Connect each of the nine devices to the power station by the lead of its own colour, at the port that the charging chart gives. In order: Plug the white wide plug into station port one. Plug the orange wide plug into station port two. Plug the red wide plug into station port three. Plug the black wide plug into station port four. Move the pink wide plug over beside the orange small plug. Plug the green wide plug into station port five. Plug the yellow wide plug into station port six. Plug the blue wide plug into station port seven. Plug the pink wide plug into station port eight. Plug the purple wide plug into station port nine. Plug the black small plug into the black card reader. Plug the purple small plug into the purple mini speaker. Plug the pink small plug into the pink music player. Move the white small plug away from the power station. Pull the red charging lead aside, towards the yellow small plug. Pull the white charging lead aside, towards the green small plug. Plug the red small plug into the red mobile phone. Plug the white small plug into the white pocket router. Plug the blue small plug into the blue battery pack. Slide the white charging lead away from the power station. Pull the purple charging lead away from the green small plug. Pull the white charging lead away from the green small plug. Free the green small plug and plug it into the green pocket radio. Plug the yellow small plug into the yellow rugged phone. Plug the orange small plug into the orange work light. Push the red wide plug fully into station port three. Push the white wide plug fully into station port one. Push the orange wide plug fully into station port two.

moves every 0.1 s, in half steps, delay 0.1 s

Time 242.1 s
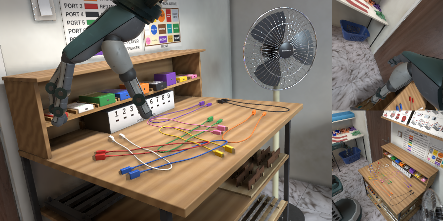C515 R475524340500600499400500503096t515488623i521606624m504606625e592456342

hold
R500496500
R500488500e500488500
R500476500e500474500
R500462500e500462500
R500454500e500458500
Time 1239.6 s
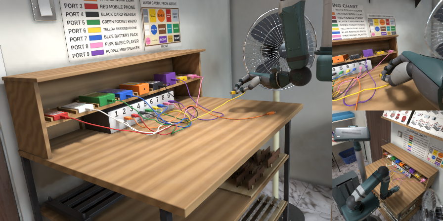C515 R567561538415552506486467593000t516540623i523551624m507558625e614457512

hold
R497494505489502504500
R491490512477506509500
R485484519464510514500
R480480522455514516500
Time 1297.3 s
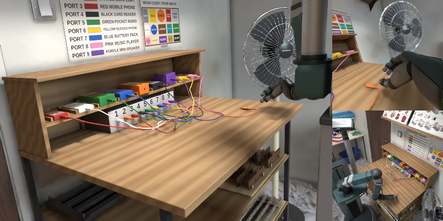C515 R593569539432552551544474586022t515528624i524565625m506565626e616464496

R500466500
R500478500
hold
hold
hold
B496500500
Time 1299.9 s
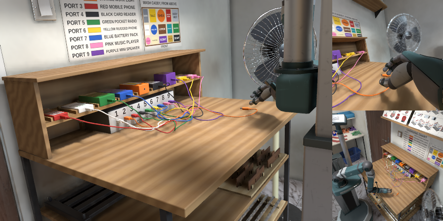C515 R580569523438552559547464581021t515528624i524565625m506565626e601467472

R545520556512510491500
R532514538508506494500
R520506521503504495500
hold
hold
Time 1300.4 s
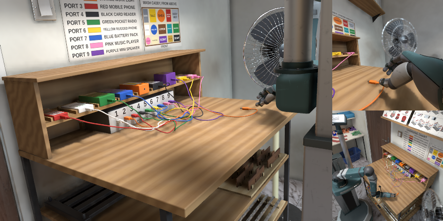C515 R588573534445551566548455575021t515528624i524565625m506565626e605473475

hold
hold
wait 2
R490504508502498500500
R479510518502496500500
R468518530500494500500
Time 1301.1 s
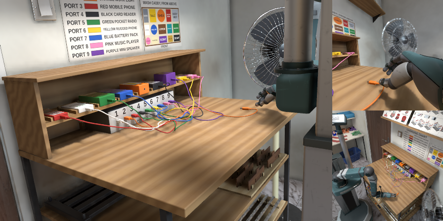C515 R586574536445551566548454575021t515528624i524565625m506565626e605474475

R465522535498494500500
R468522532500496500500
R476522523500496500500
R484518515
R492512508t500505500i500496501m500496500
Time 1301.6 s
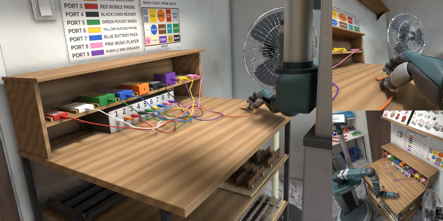C515 R579579543442551564545455577021t515529624i524565625m506565626e601480476

R497508503
R500508502500500500500i500496500
R500508500t499504499m500496499
R500508500t498499500m500499499
hold
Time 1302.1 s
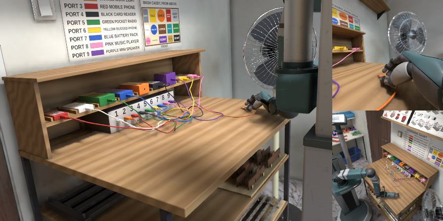C515 R578581544442551563544455577009t518536624i524561625m506560625e601482476

Rt496496501m500501500
Rt496500501i500495500m500496500
Rt497500501
Rt497501501i500495500m500496500
Rt497497500i500495500m500501500
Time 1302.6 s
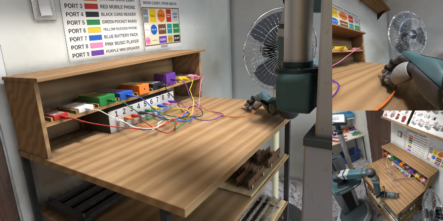C515 R578581544442551563544455577004t518538624i524556625m506557625e601482476

Ri500495500
Rt497501499i500499499m500498499
Rt498508498i499497498m500494498
Rt499515495i498496497m500491496
R502496500t499516494i498494497m500491496
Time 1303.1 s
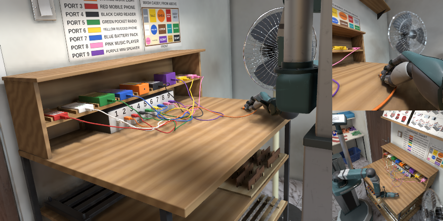C515 R578581544442551563544455577000t518540623i523551624m506557625e601482476

R502472500i499495498
R500448500t498507498i500499500m499492497
R500458498t498508497m499493497
hold
hold
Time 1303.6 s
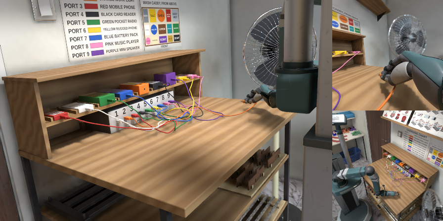C515 R578574544442551563544455577000t518541623i523550624m506557625e601475475

Rt498506498i500499500m500494498
Rt498504499i500501500m500495498
R494494499t498507498i500499500m500494498
R483480494500496500500t498507498
R468460486500494500500t498505498i500501500m500495498
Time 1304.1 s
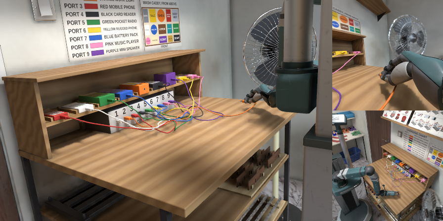C515 R577572543441551563544455578000t518541623i523550624m506558626e600474474

R450442478500490500500i500501500
R437430473500488500500
R431426471500486500500
R427434471500486500500t498507498i500499500m499494497
R419448469500484500500t499509497i500498499m499493497
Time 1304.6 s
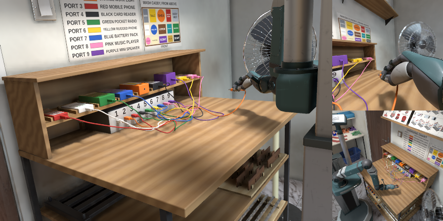C515 R561555537435551556535455582000t518540623i523551624m507558626e594458466

R411462469500482500500t499511496i499497499m499492496
R405472468500480500500t499512495i499496498
R401478467500480500500
R399480466500480500500t499509497i499497499m500493497
R401480469500480502500t498507497i500498499m500494497
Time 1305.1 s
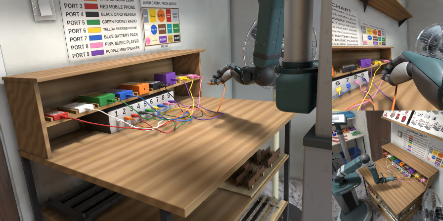C515 R537548528427551544521455587000t518541623i523551624m506557625e584452458

R404480469497482503500t498505498i500499500m500495498
R409484475490486508500t498505498m500496498
R421490486477492517500
R433498499463498528500t498507498m500495498
R440504509453504534500t499509497i499497499m500494498
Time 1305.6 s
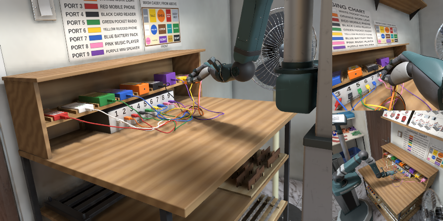C515 R515545523417547529517471594000t518540623i523552624m506557625e576451452

R446506512446508537500t499511496m500493497
R448508512444512536500t499512495i499496498m500492496
R450508513445514534500t499514495i499495498m499491496
R448508512445516532500t499515494
R446508510443518532500i499495498
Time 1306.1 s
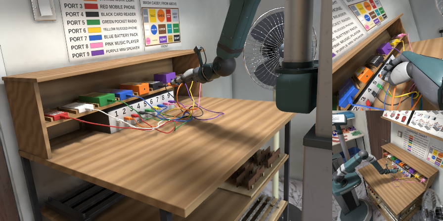C515 R500546526407530520528525593000t518541623i523551624m506557625e572453450

R446508510444522530500m500490495
R446508510449522527500
R449512515461518520500
R455514518473512512500
R466512521486506505500
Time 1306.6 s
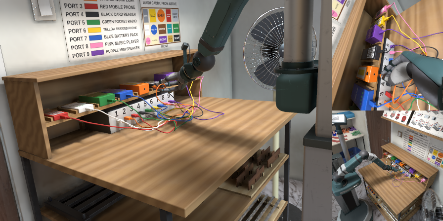C515 R487549529405519525531563571000t518541623i523551624m507557625e567456450

R480508516495502503500
R492504508t498510496i499496498m499492496
Rt498505499i499499500m499495498
hold
Rt498505498
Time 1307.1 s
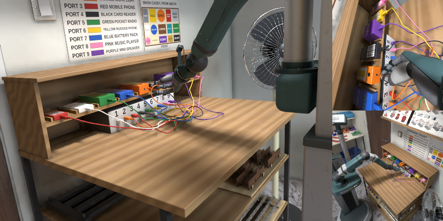C515 R483550532405518526531567567000t518540624i523552625m506557625e565461451

R500500500
hold
hold
hold
R494498507507494496500
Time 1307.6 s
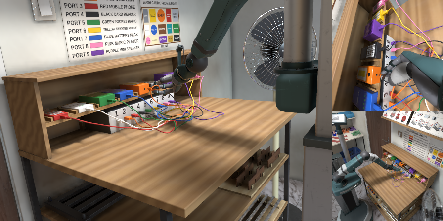C515 R483550532405518526531567568000t518540624i523552625m506557625e565461451

R489498514514490491500
R491500510512492493500
hold
hold
hold
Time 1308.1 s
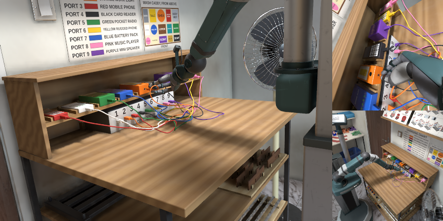C515 R481550533405520523531560574000t518540624i523552625m506557625e565463452

hold
R498500501
R495502503
R495504503
R495504503
R495502505
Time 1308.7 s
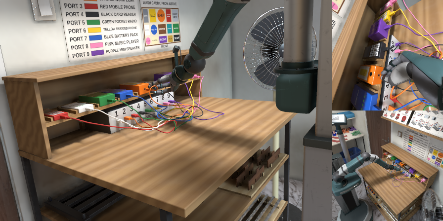C515 R480551534405520523531560574000t518540624i523552625m506557625e564464452

R495500505
R495498503
R498498501
hold
hold
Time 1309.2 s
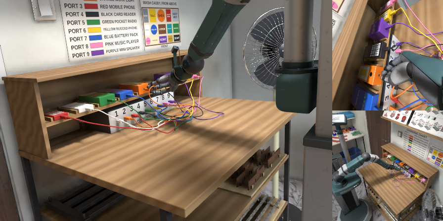C515 R479551535405520523531560574000t518540624i523552625m506557625e564465452

R497498505t499509497i500498499
R494498509i500497499
R489498512
R487498513m500494498
R485498513t499511496i499496498m500494497
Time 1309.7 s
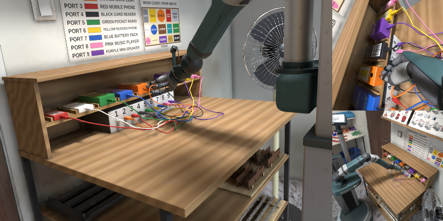C515 R478550537405520523531560574000t518541623i523551625m506557625e564467453

R487502511t499510497i499497499m500494498
R492500506t499511496i499497498m500493497
Rt499514495i499496498m500493497
Rt499516493i499494497m500492496
Rt500519492i498493497m500491496
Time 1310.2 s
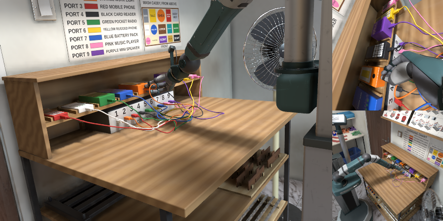C515 R477550538405520523531560574000t518541623i524551624m506556625e563468453

R495500503t500522490i498492496m500489495
R493500504
R493498504t500521490
R493498504
R492500506
hold
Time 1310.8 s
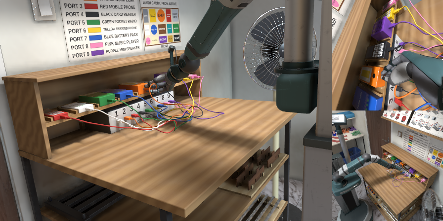C515 R476550538405521523531561573000t518542623i524550624m506556625e563468453

hold
hold
R491498504
R490500506
R492502506
hold
R490500506
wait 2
R496500501t500519492i498493498m499490496
R499500498t499518492i498494497m499491496
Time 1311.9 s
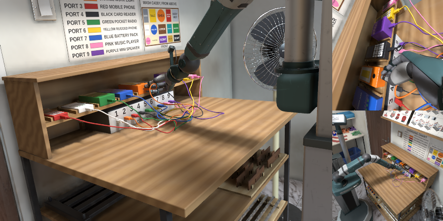C515 R476550538405521523531561573000t518541623i524550624m506556625e563468453

Rt499517493i498494498
Rt499516493m500491496
hold
Ri498494497
Rt499517493i498493497
R500500498t499519492m500490496
R501500496m500489495
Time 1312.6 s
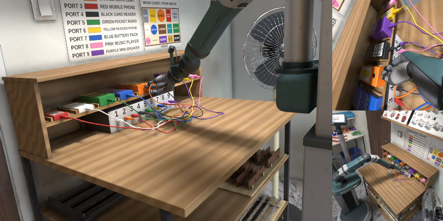C515 R477550538405520523530560574000t518542623i523551624m506557625e563468453

Ri498492496
R500500498t498513495i499495498m499491496
Rt497507497i500498499m499494497
hold
Rt498508497m500494498
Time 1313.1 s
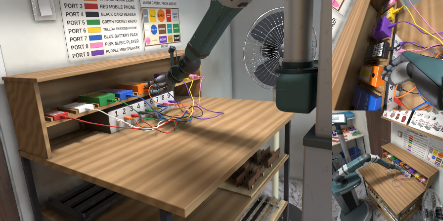C515 R477551537405520523530560574000t518541623i524551624m506557626e563467453

R497500503500500500500
R493500504t498506498i499498499m500496498
R495498503t499502499i500499500m500499499
R498498500t500499500i500501500m500501500
Rt500497500i500503500m500503500
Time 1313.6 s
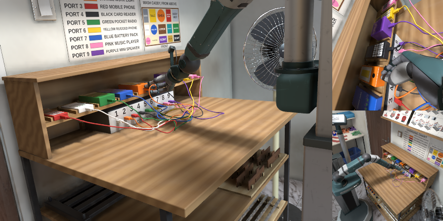C515 R476551538405520523530561574000t518540623i524552625m506558625e563468453

Rt500495500i500505500m500505500
Rt498490501i500510501m500508500
Ri500509501m500507500
Rt498494501i500507501m500503500
Rt498498500i500506501m500499500
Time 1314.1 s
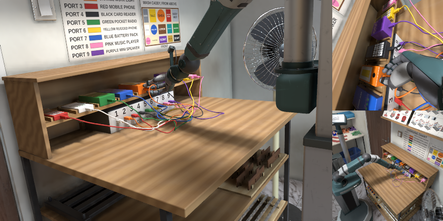C515 R476550538405520523530561574018t517530624i523561625m506566625e563468453

Ri501506501
hold
Ri501506501
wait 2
R503500497488504497500i501505501
R506500491479508495500i501505501
R509498490473510494500i500501500
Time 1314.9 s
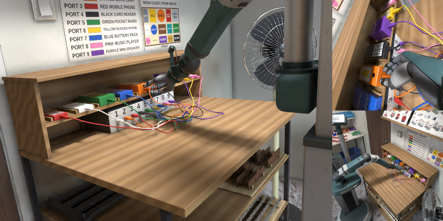C515 R477551537405522523532564570021t515530624i524567626m506564625e563466452

R509500488475510494500i500497500
R506498493484506496500
hold
R500500500
Rt500504500i500493500m500495500
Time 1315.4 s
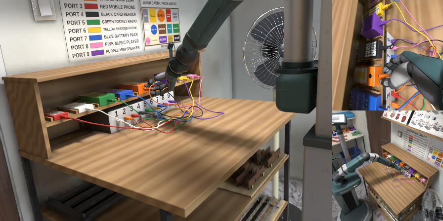C515 R478551535407529525538572558020t515530624i524565626m506564625e564464451

hold
Ri499493499m500495499
Rt500504500i499493499m500494499
Ri500494500m500495500
Rt500504500i500495500m500495500
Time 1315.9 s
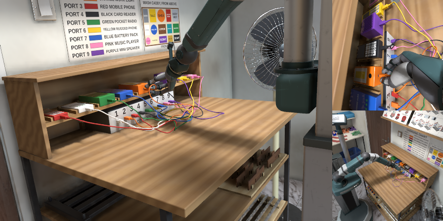C515 R478551535407529525538572558007t516535624i524556625m506558625e564464451

Rt500502500i500495500m500501500
Rt500506498i499497498m500497498
Rt501513495i498495497m499494496
hold
Rt501511496m499493497
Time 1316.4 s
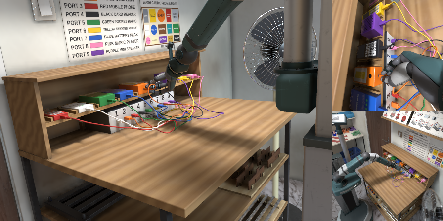C515 R478551535407529525538572558001t516538624i523551625m506556625e564464451

hold
hold
R498500501t501516494i499493497m500490495
R493500504t502520492i498491496m500488494
R490498506i498492497
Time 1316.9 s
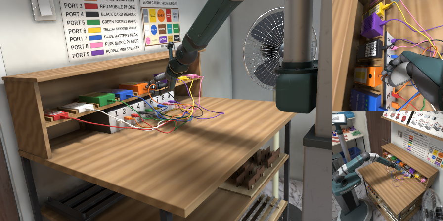C515 R478551536407529525538572558000t516538623i523550624m506556625e564465452

R490498508t502523490i498492497m499487494
R486498507t503526488i497491496m498485493
R484498507t503529486i497490495m498484491
hold
Ri498488494m500484491
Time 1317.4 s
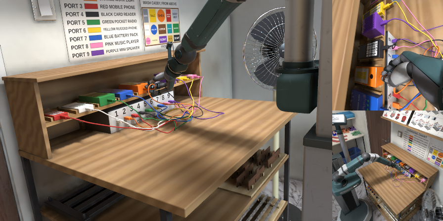C515 R477551537407529525538572558000t515540623i522550624m504555625e563466452

hold
hold
Ri496491496m499483491
hold
hold
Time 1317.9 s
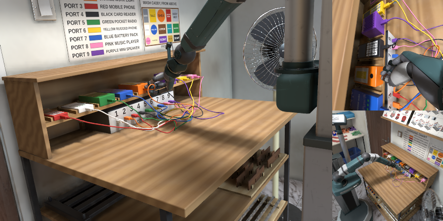C515 R477551536407529524538572558000t516540623i524549624m505556625e563466452

R493500504
R493500504
R491502504i498489495m501482490
hold
hold
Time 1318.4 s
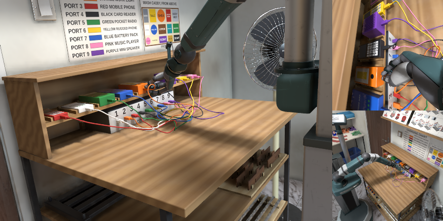C515 R477551537407529524538572558000t516540623i523549624m506556625e563466452

hold
hold
R498500500t501525488i497492496m498484491
R505500497t501523490i498493497m498485492
R505500497t500521491i498493497m498485492
Rt500518493i499494498m498487493
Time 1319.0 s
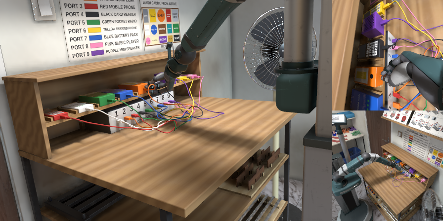C515 R477551536407529525538572558000t516540623i523549624m506556625e563465452

Rt499514495i499497499
Rt499512495i499498499m499488494
Rt499513495
R495500503t499512495
R492500506t499509497i499498500m500491496
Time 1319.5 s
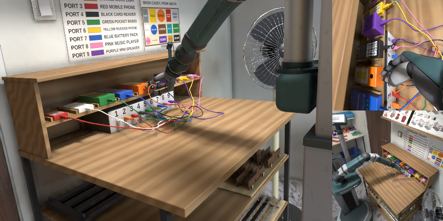C515 R477551536407529525538572558000t516539623i523550624m505556625e564465452

R495500503t500503499i500499500m500497499
R500500500t500499500i500502500m500502500
R500500500t500497500i501505500m500504500
Rt500495500i501508500m500506500
Rt500491501i502514501m500508500
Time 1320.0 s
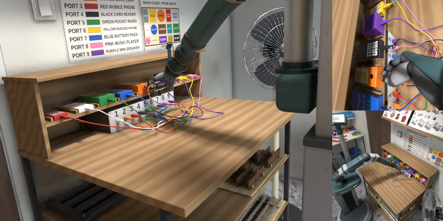C515 R477551537407529525538572558004t515537624i524552624m505559626e563465452

Ri500511501m501505500
Rt500496501
Rt500499500m501500500
hold
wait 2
R512498494
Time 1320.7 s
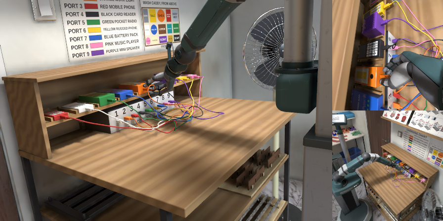C515 R477551537407529525538572558020t515529624i524564625m506565626e563465452

R525496491500502500500
R538488488
R548480487500504498500
R552468488501502496500
R553462486502496490500
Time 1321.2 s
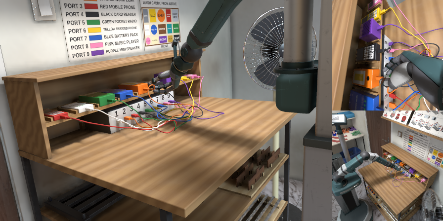C515 R486548534408529526539572558020t515529624i524564625m506565626e568456450

R542464477506482475500
R530470468507468461500
R523476464509458453500
R519480463509452453500
R517480463509448453500
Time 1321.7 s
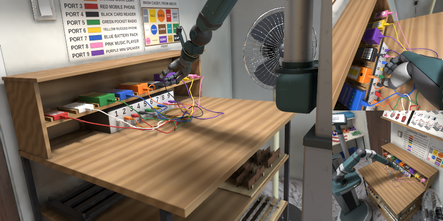C515 R495541526416554507542555572020t515529624i524564625m506565626e574444445

R515480460507446454500
R515480460504444456500
R515482462503444460500
R512486468501454467500
R508490475501466478500
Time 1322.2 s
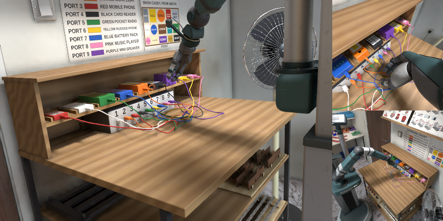C515 R501537516447581477520539590020t515529624i524564625m506565626e576440442

R503494486501480488500
hold
hold
hold
hold
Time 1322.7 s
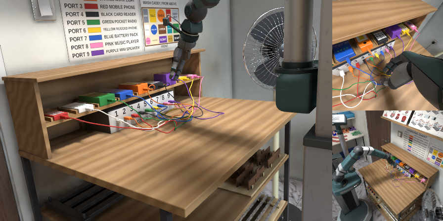C515 R502536513456585471512537592020t515529624i524564625m506565626e576440442

B499500500
B491500500
B476500500
B461500500
B450500501
B445500501
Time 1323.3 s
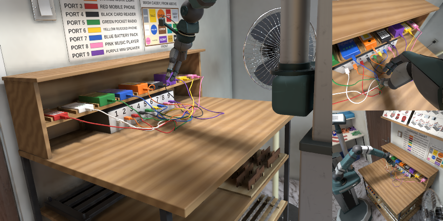C515 R495536504456585471512537592020t515529624i524564625m506565626e567440430

R502500500 B446500501
B455500501
B468500500
B485500500
hold
